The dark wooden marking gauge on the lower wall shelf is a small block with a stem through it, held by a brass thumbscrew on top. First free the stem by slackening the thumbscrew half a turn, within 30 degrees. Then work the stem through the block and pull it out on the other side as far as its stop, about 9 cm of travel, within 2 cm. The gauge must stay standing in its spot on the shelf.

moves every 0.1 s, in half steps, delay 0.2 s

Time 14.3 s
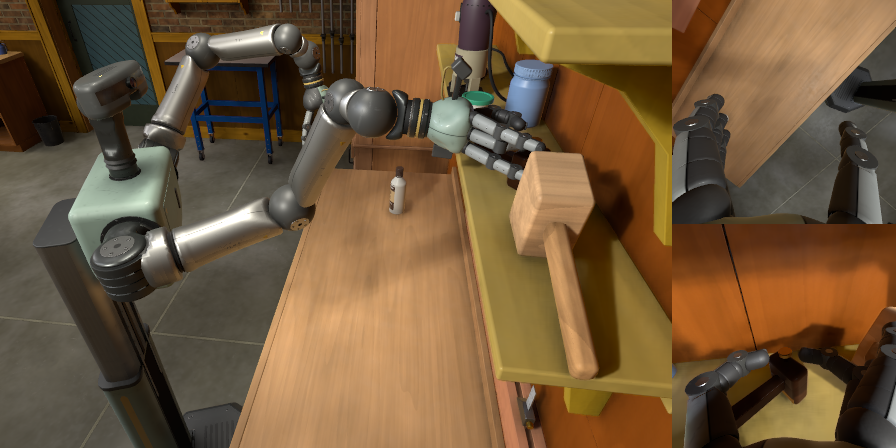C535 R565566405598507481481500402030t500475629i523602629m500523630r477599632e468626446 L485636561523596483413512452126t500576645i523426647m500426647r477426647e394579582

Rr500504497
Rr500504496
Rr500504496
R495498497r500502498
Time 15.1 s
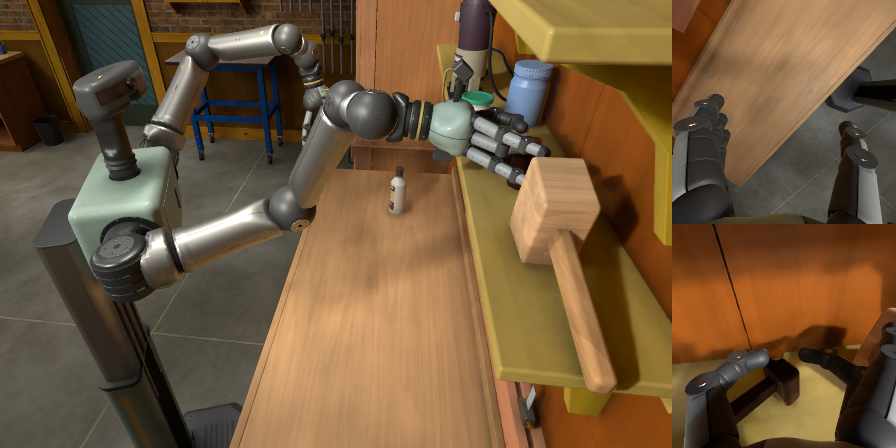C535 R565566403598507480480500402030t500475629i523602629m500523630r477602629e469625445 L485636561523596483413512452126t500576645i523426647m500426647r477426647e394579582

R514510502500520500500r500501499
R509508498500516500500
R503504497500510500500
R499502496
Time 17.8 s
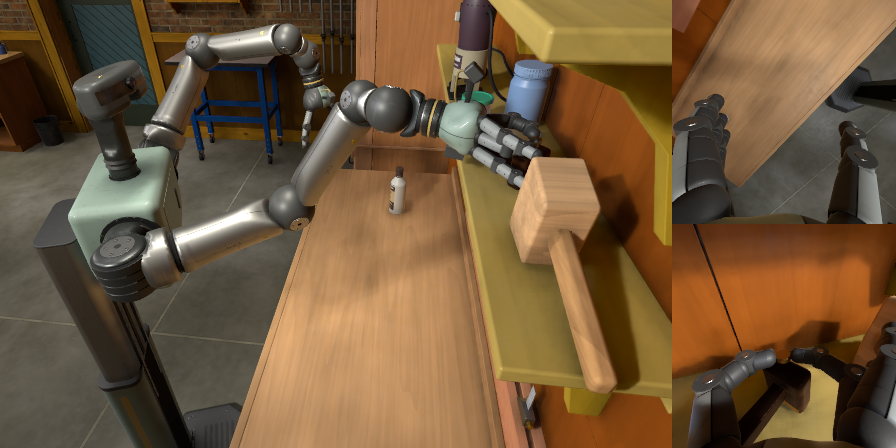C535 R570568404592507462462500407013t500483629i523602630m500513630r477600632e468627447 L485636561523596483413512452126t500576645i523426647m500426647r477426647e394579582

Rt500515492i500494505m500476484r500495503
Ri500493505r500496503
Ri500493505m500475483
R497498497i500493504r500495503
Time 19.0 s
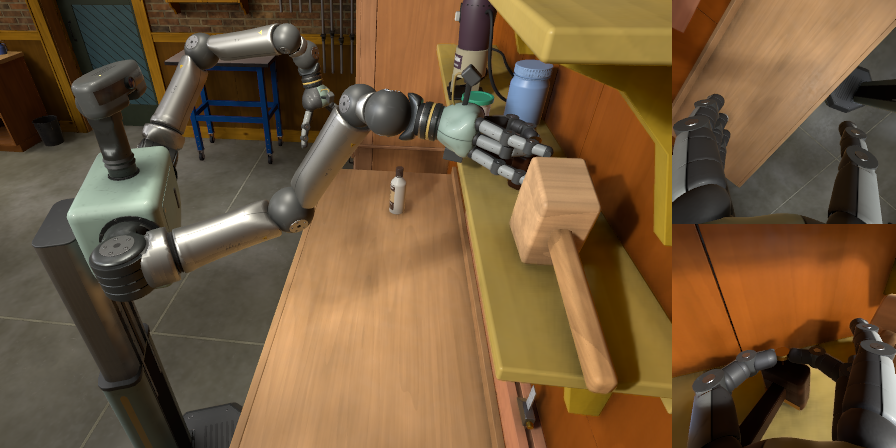C535 R569569404593506463463500407010t500484628i523579645m500512631r477584642e468629448 L484636561523596483413512452126t500576645i523426647m500426647r477426647e394579582

R503514495501474502500
R503514495500474500500r500497501
R503514495500472500500
R503514495501472502500
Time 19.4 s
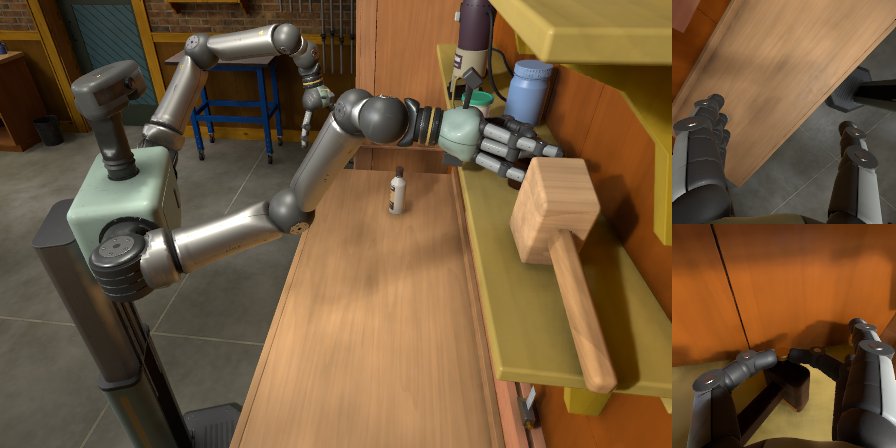C535 R570569404597507479479500402010t500484628i523579645m500512630r477581644e469628446 L484636561523596483413512452126t500576645i523426647m500426647r477426647e394579582

R503514497501474502500
R503512497500474500500
R503512497500472500500
R503514497502472501500
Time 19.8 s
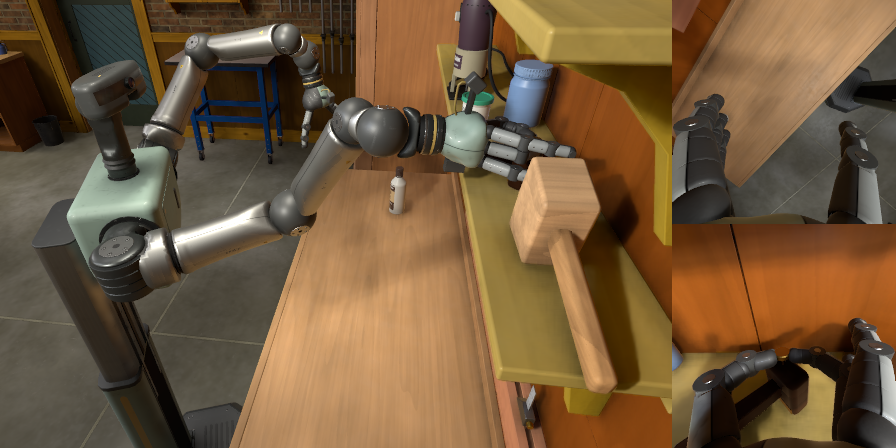C535 R570569404600507498498500400010t500484628i523578645m500512630r477579645e470627443 L484636561523596483413512452126t500576645i523426647m500426647r477426647e394579582

R503512497502474501500
R502512499500474500500
R502512499500472500500
R502512499500472500500
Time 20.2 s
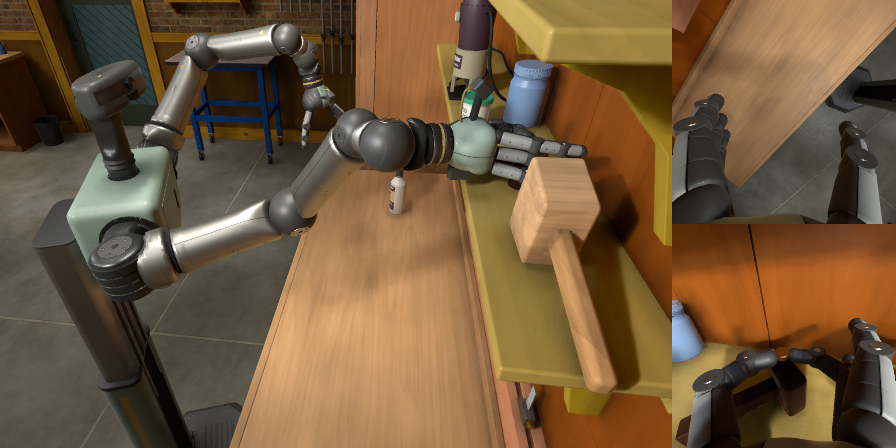C535 R570569404598506517517500402010t500484628i523578645m500512631r477579645e470624439 L484636561523596483413512452126t500576645i523426647m500426647r477426647e394579582

R502510499500472500500
R502510499502474501500
R502510501502474501500
R502510501500472500500
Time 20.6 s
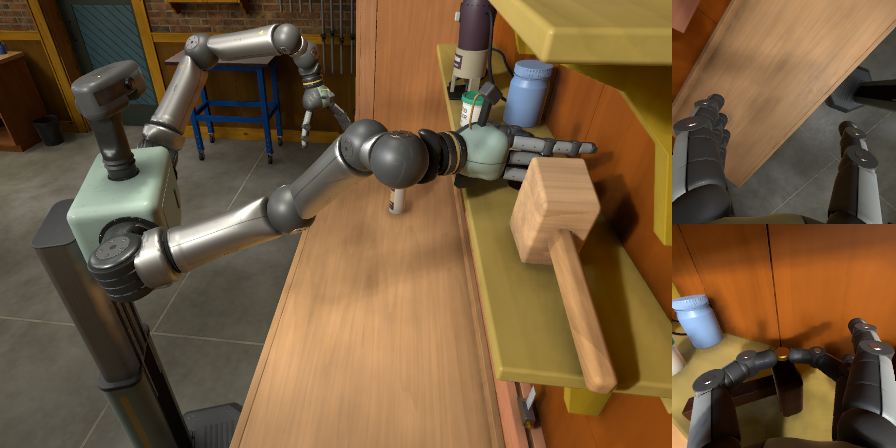C535 R570569404593507536537499407010t500484628i523578645m500512630r477579645e470619434 L484636561523596483413512452126t500576645i523426647m500426647r477426647e394579582

R502510501500472500500
R501510502500480500500
R501510502500490500500
hold
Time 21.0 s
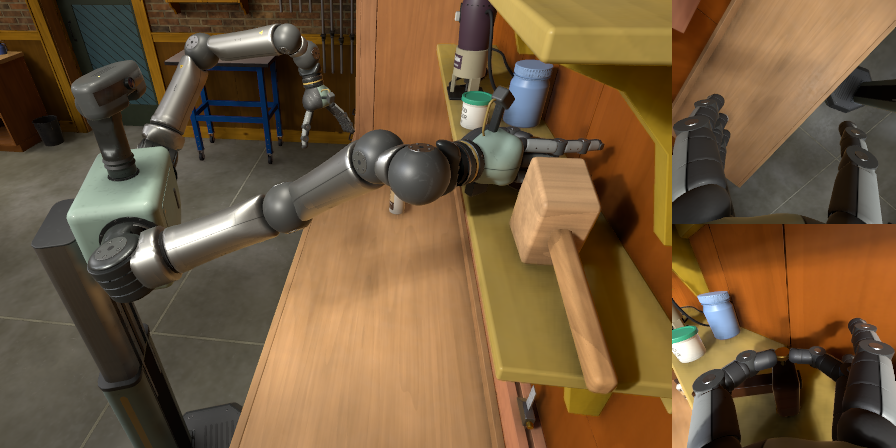C535 R570570405585507552552500415010t500484628i523578645m500512630r477579645e470613427 L484636561523596483413512452126t500576645i523426647m500426647r477426647e394579582

hold
R500506500t500511493m500480486r500499500
R501502498t500504498m500492496
R501500498t500499500m500499500r500501500
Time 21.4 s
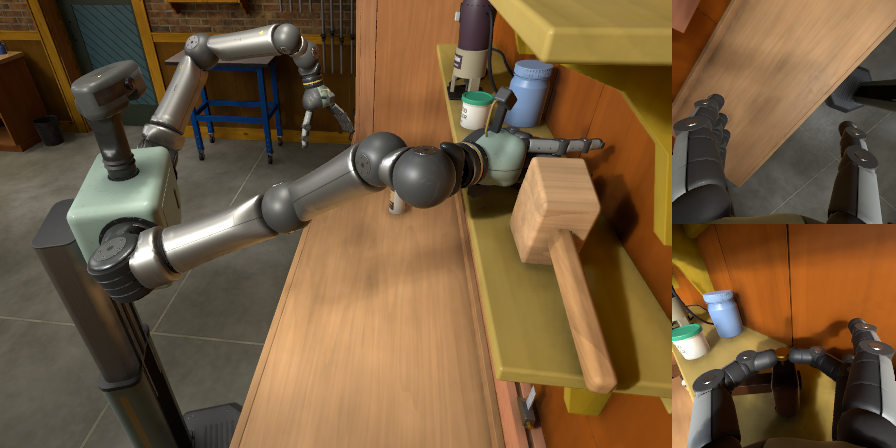C535 R570570405583507555555499417010t500484628i523578645m500512630r477579645e470612425 L484636561523596483413512452126t500576645i523426647m500426647r477426647e394579582

Rm500501500r500501500
Rt500499500m500501500
Rt500499500m500501500
Rt500497500m500503500
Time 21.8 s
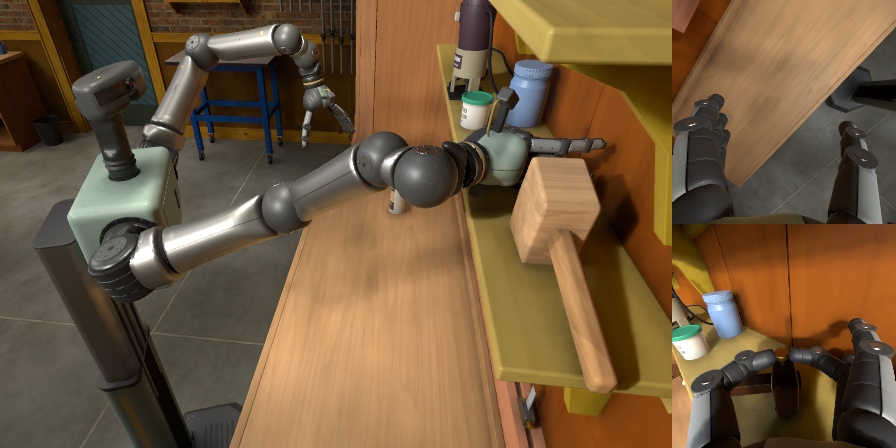C535 R571569404583507555556500417013t500482628i523578645m500513631r477579645e470611424 L485636561523596483413512452126t500576645i523426647m500426647r477426647e394579582

R496498499500502500500t500493501i500508496m500508500r500508496
R496486501500514500500t500489500i500514492m500511499r500514492
R495476505500528500500t500493500i500517489m500508499r500516490
R491480510500534500500t500497500i500515489r500513491
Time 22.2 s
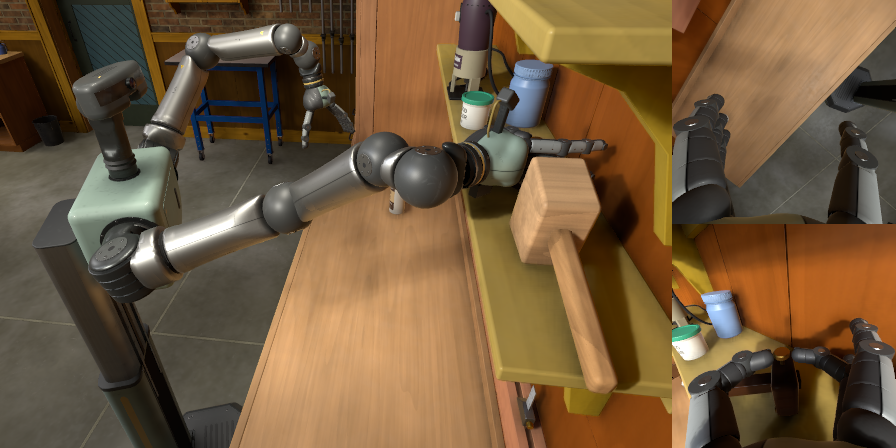C535 R571569404584507554554500416021t500478629i523582644m500518631r477582643e470612425 L485636561523596483413512452126t500576645i523426647m500426647r477426647e394579582

R490490514500534500500t500501500i500511491m500501500r500511492
R493496511500536500500i500508494r500508494
R497498505500536500500r500505496
R499500502500536500500r500502498
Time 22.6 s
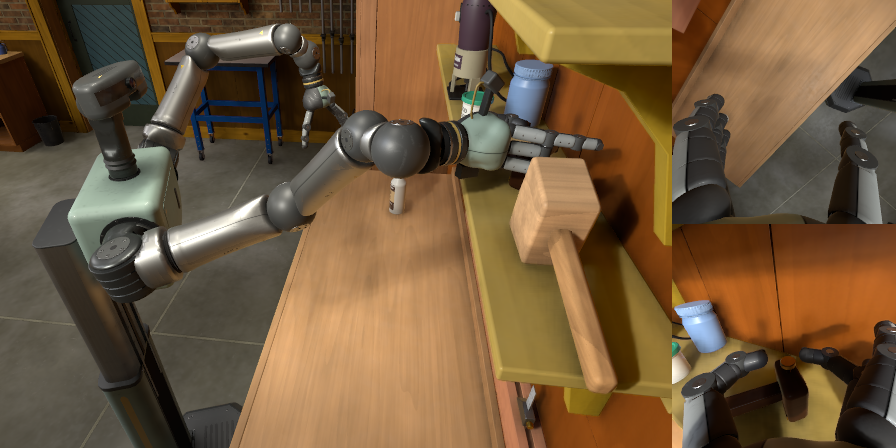C535 R570566406595507531531500405032t500474628i523599632m500524630r477599632e470617433 L485636561523596483413512452126t500576645i523426647m500426647r477426647e394579582

R501500498499534502500
R499498498499534502500
R499496498500534500500
R498498499500536500500
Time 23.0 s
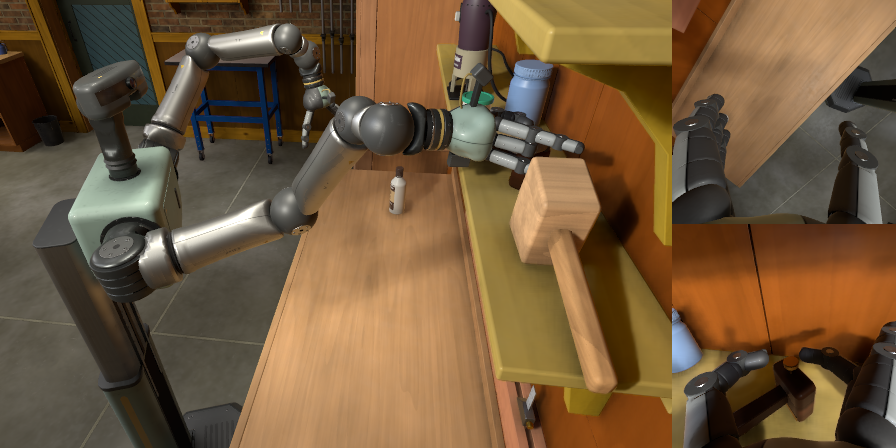C535 R571566406600507505505500400031t500475628i523602629m500524630r477602630e470624440 L485636561523596483413512452126t500576645i523426647m500426647r477426647e394579582

R499498502500536500500
R498498499500534500500
R498498493500534500500
R497498489500536500500
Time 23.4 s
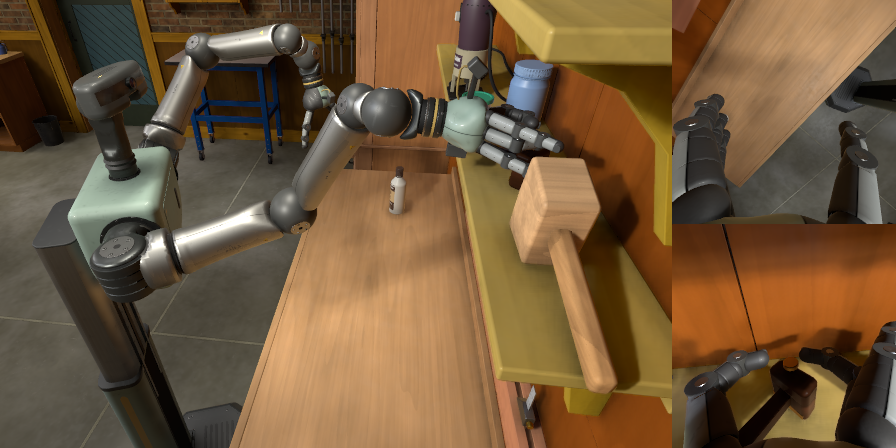C535 R571566406598507482482500402031t500475628i523602630m500524630r477602629e469626443 L485636561523596483413512452126t500576645i523426647m500426647r477426647e394579582

R495500488500534500500
R492506492500530500500
R493512494500526500500
R495512497500518500500
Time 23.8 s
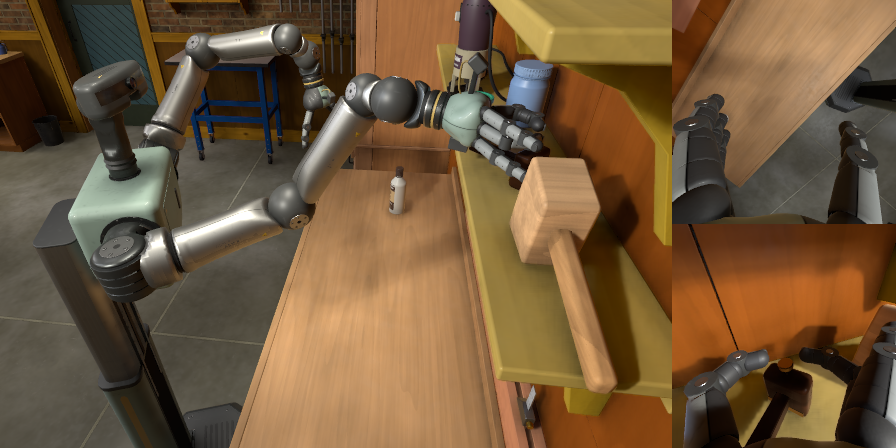C535 R571566404590507457457500410031t500475628i523602630m500524630r477602629e468624445 L485636561523596483413512452126t500576645i523426647m500426647r477426647e394579582

R497508497500512500500
R497504497
hold
hold
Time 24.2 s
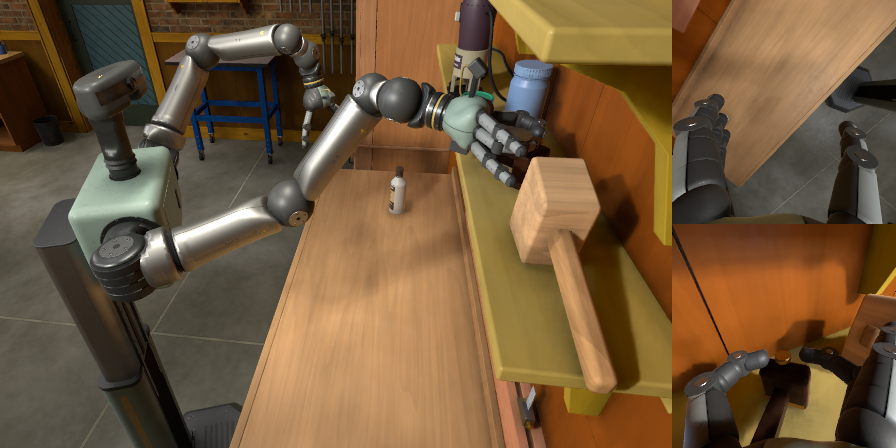C535 R570568404583507445444500417031t500475628i523602630m500524630r477602629e468623446 L485636561523596483413512452126t500576645i523426647m500426647r477426647e394579582

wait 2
Rt500503500m500497500
R498500499t500505500m500495500
hold
Rm500495500
Rt500503500m500495500
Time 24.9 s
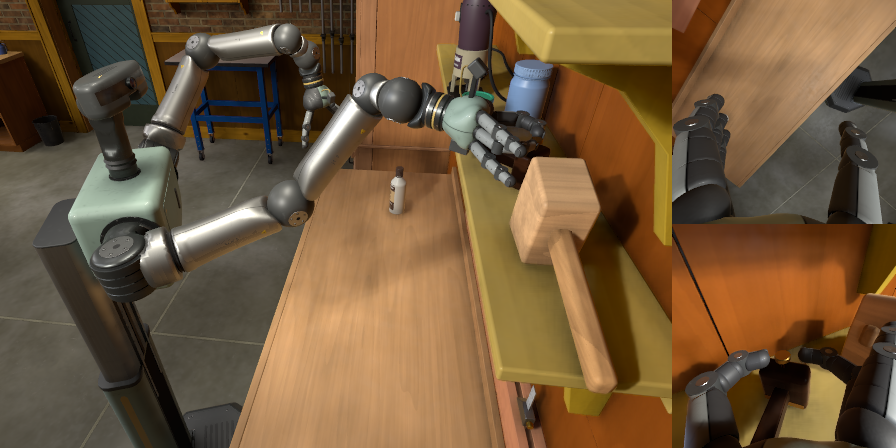C535 R570568404583507444444500417029t500476628i523602630m500522630r477602629e468623446 L485636561523596483413512452126t500576645i523426647m500426647r477426647e394579582

Rm500495500
Rt500503500m500495500
Rt500503500m500495500
Rt500504500m500501500
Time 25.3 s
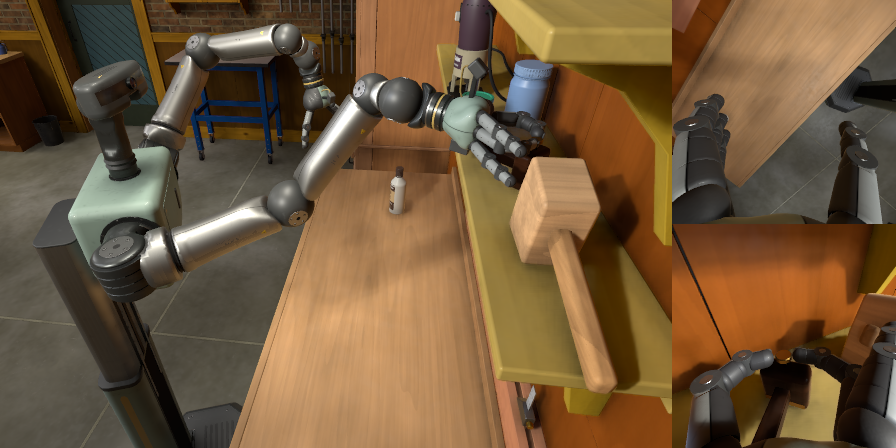C535 R570568404583507444444500417019t500480629i523602630m500517630r477602629e468623446 L485636561523596483413512452126t500576645i523426647m500426647r477426647e394579582

Rt500499500m500499500
Rt500505497i500499501m500489494r500497502
Rt500511493i500496504m500479487r500494505
Rt500516490i500493506m500474481r500494505
Ri500492506m500477483r500494505
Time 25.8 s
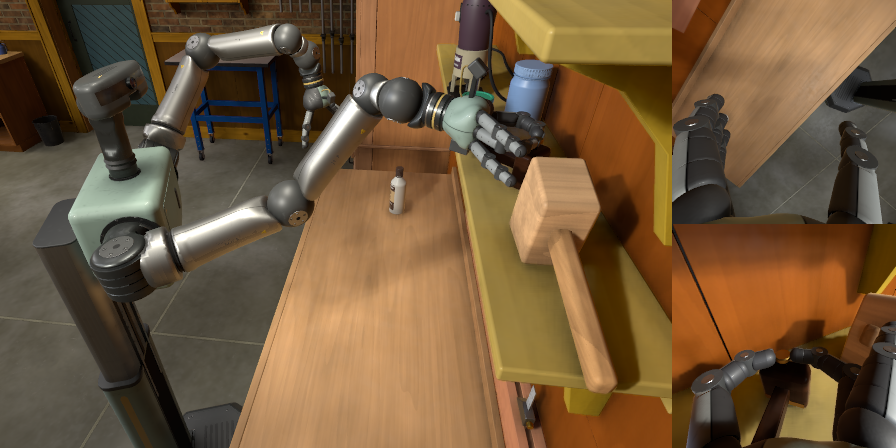C535 R570568404583507444444500417012t500482629i523602630m500513630r477601631e468623446 L485636561523596483413512452126t500576645i523426647m500426647r477426647e394579582

Rt500517490i500493505m500476483r500494505
Ri500494505r500493505
Ri500493504r500493504
Ri500493504r500493504
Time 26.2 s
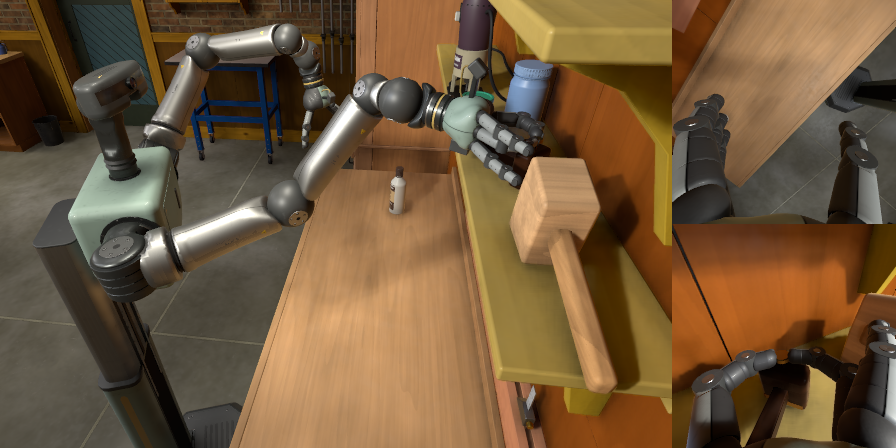C535 R570568404583507444444500417010t500483628i523593637m500511630r477594636e468623446 L485636561523596483413512452126t500576645i523426647m500426647r477426647e394579582

Ri500494504r500493504
R495498495i500493504m500475482r500493504
Ri500494503r500493504
Ri500497501r500494503
